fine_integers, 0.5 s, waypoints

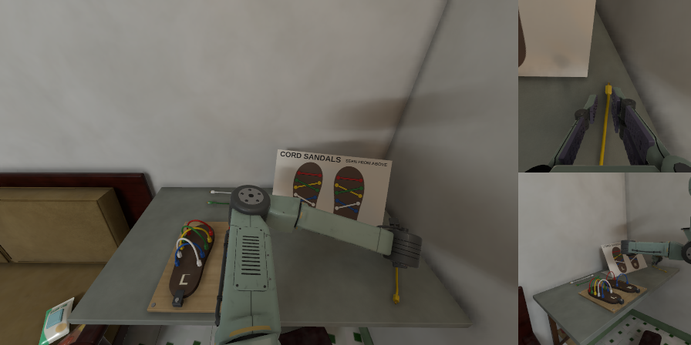R 671 -411 49, 52 -46 -72, -31 -89 34, 23. Base. Camera 245 7 609, 84 6 -54, 7 -100 0
67121,-41149,4870,25573,-2682,8460,2300,0,0,0

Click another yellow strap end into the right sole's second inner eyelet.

69719,-43760,2708,25404,-3307,8265,2299,-21,-3,0
